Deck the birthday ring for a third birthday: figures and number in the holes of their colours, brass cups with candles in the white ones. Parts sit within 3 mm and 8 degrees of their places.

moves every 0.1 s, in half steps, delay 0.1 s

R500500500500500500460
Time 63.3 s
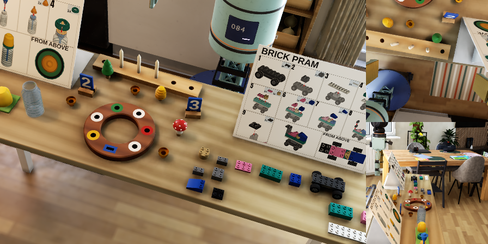C550 R471709546500600500404500528176e544556609

R508510491500500500460
R520526478500500500460
R536548460500500500460
R551564449500500500460
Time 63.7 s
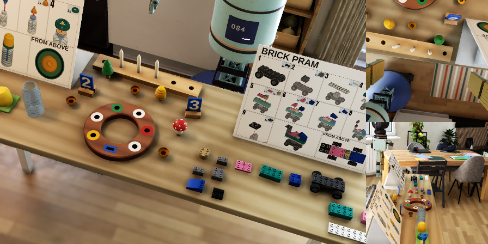C550 R474712543500600500404500528154e544556607

R557574441500500500460
R559576437499500501460
R557578439497500500460
R557578439496500499460
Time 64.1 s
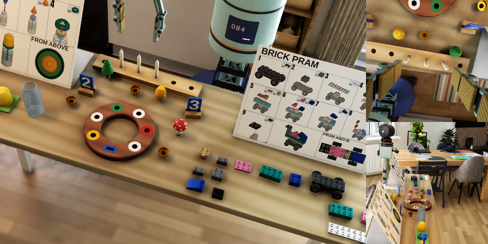C550 R486728530499600501404499528096e543561595

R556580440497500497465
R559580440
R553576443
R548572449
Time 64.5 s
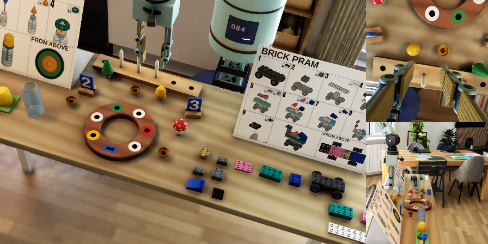C550 R498745518500600502404499528054e541568580

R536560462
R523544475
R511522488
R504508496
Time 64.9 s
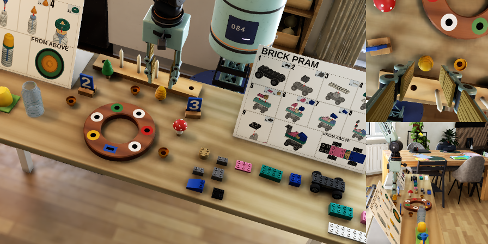C550 R504756511500600501404499528054e541575568

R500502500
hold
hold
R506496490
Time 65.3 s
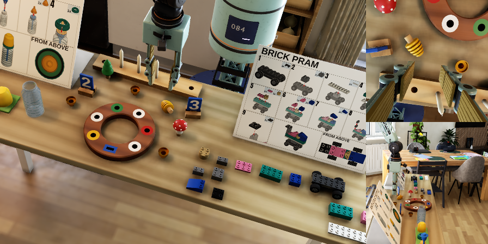C550 R505757510500600500404500528054e541576568

R514492472
R523490456
R528492445
R525500450
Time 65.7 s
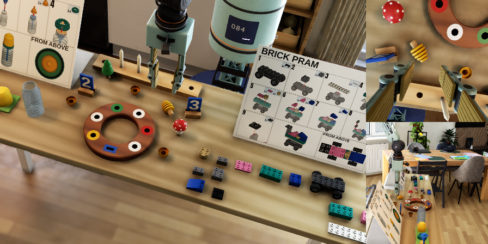C550 R508755504500600500404500528054e543576566

R516510466
R508514485
R502508494
hold
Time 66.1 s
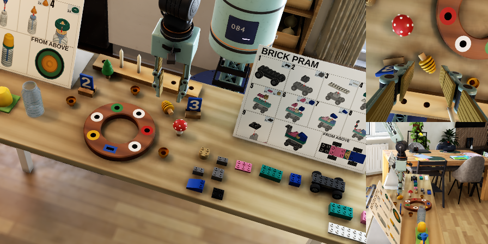C550 R511757498500600501404500528054e545579561

hold
hold
hold
hold
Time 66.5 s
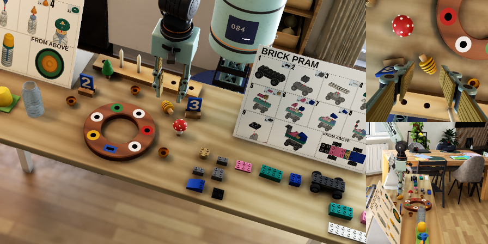C550 R511757497500600500404500528054e545579561

hold
hold
hold
hold
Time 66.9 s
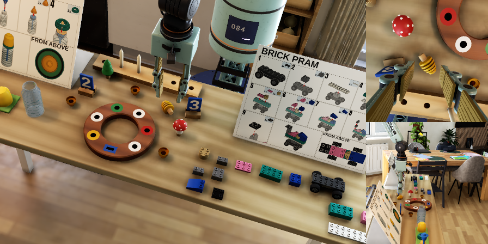C550 R511757498500600500404500528054e545579561

R499500504490488499495
R496500507482476500500
R495498512477472499500
R496498507479472497500
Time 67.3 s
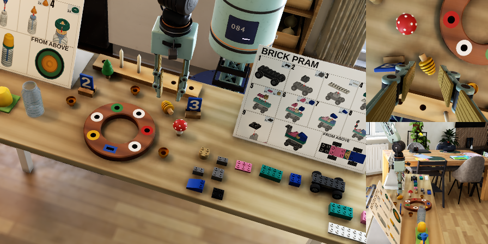C550 R511757499501600492401502517049e544577564

R495498509480474498500
R496500507483478498500
R496500507483480498500
R495500506483480498500
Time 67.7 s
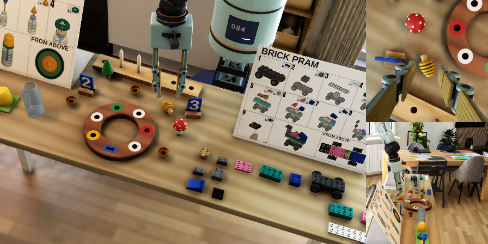C550 R510757500504598479400504499049e541574570

R495498509484480497500
R495500506486480498500
R496500507484478497500
R498500506483478498500
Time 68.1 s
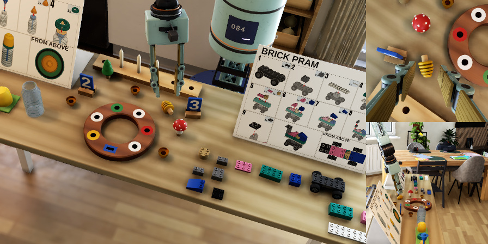C550 R509757502509595469401504484049e536574574

R495500506483476498500
R498500509480474498500
R495502509479474497500
R495508509483480498500
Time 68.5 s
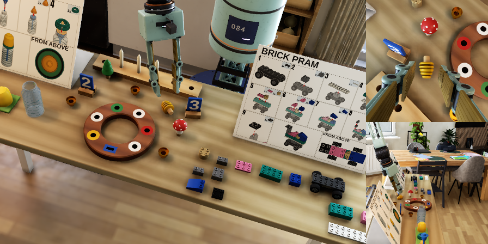C550 R508757503516590459406502466049e530575577

R496514507489486498500
R499510504
hold
hold
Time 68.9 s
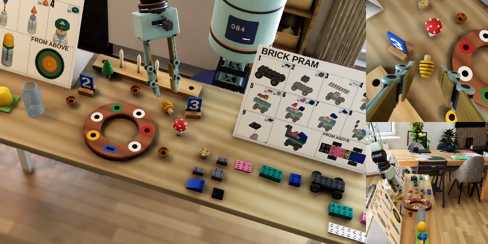C550 R507759505521587454409500458049e523578578

hold
R503512497500496500500
R505524494500494500500
R506534490
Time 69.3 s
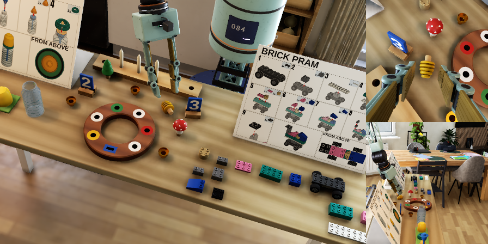C550 R508760504522587455410500457049e523578577

R506532490
R505532491
R504532493
R504528493
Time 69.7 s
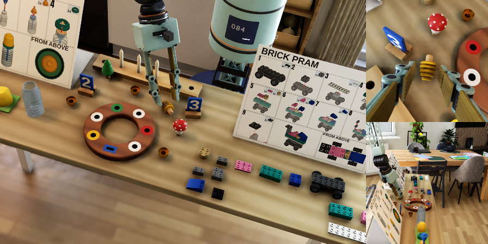C550 R509767502522587455410500456049e520583572

R504524493
R502518494
R500510497
hold
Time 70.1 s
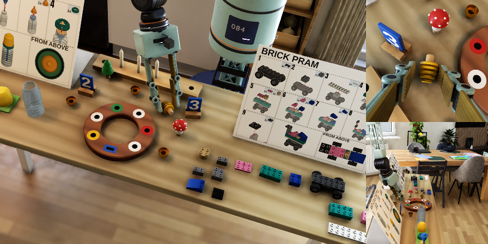C550 R510772501522587455410500456049e517588568

hold
R500500500
R500500500500500500481
hold
hold
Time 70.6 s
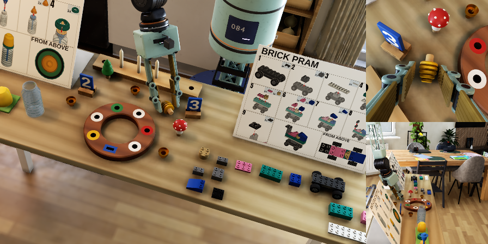C550 R510772501522587455410500456046e517588568

hold
hold
hold
R500500500500500500493
R500500500500500500504
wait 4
R500474500
R499450499501500501500
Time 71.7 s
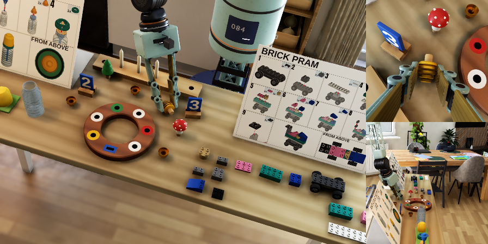C550 R510772501522587455410500456036e517588568

R496442496507500504500
R487456488515498508500
R482466484519498509500
R478476483520500510500
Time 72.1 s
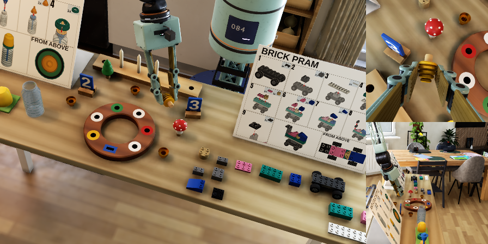C550 R508762500520589459410500456036e525580572

R478486480519500512500
R478492480519500512500
R476496482521500513500
R475498480521500513500
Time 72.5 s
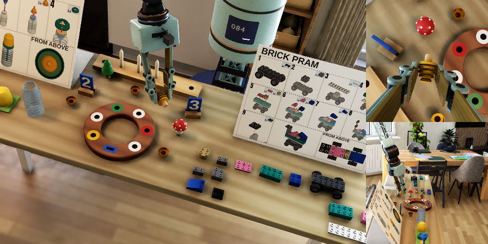C550 R503758496514595473411500455036e531579570

R473500479523500513500
R470500476525500514500
R466500472529500518500
R464502471531500519500
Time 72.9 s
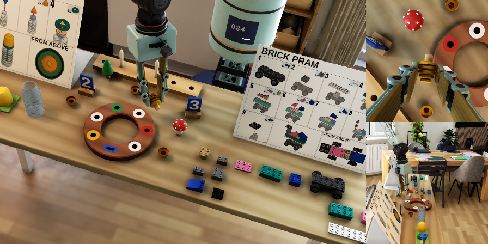C550 R497757492506599488411500455036e534582563

R460502467534498522500
R458504468535498521500
R458502466537500522500
R458502468535500523500
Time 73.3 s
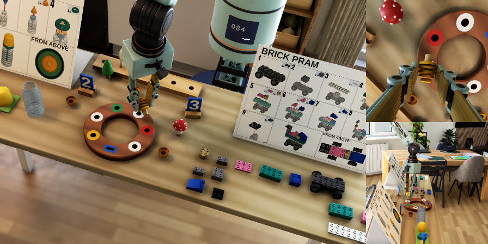C550 R488757484493599515411501454036e536596545

R460502467535498523500
R458504468535496523500
R460504467535498521500
R460504470537498522500
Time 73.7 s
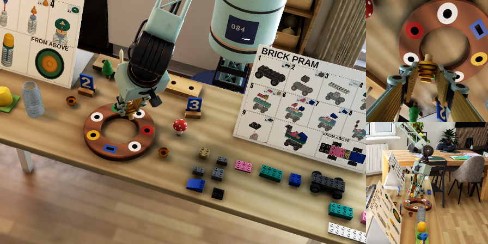C550 R480757478481591536411500454036e537609533

R461504468537498522500
R461504468537496522500
R461504471538496520500
R463506472537496519500
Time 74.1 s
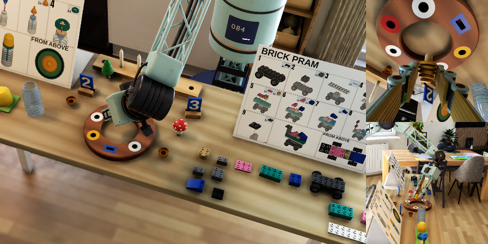C550 R471756471470577556411500454036e536632518

R464508474534496519500
R469508475532496518500
R472508478531496517500
R473510479526496515500
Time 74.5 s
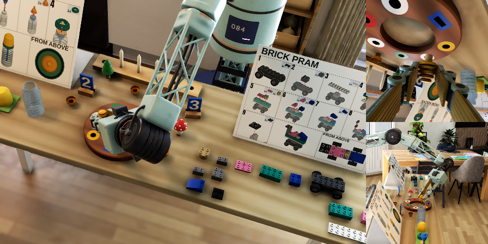C550 R462757465461557573412500453036e535668504

R475512480525496514500
R482520487519498509500
R490532494512498505500
R496528499
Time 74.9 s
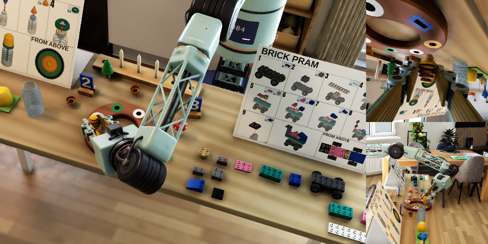C550 R458758461457545578412500452036e535687501

hold
hold
R501502501
hold
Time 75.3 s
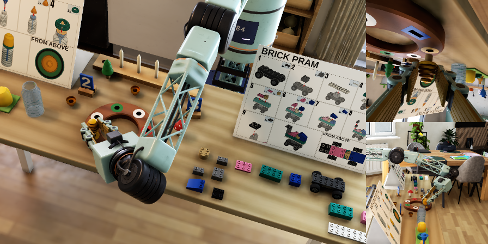C550 R457762460456542579413500451036e535694500

R499502501503500503500
R500502503509500505500
R501502501510500506500
hold
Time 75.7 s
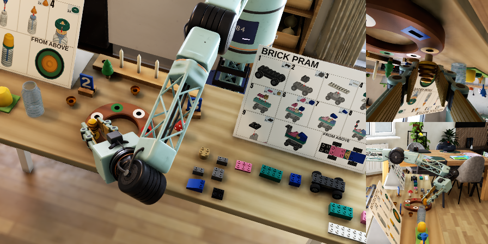C550 R457762461456541580413500452036e535696500

R501504501
R500508500
R500510500
R500510500
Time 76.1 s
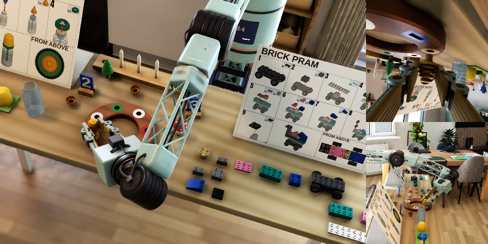C550 R457763461455537581413499451036e536701499

R500508500
R500510500
R500510500
R500512500
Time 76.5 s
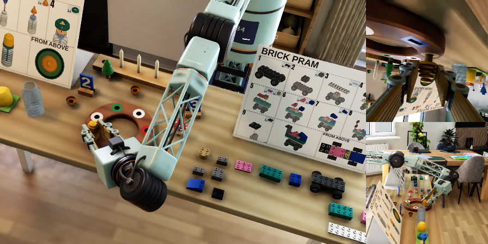C550 R457765461455537581413499452036e536703499

R500500500500500500500
hold
hold
hold
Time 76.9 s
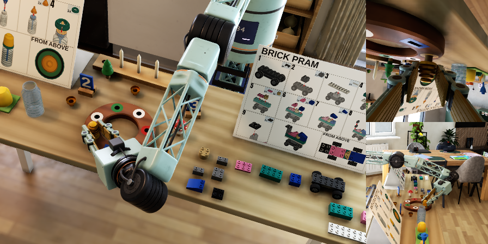C550 R457765461454537581413499451036e536703499

hold
hold
hold
R499492501
R499486501
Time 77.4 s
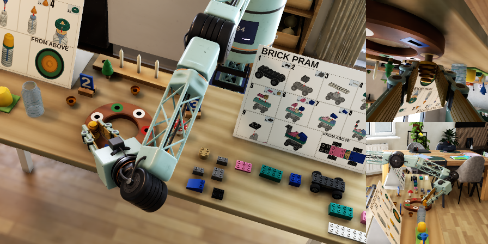C550 R457765461455537581413499451036e536703499

R500488500
hold
hold
hold
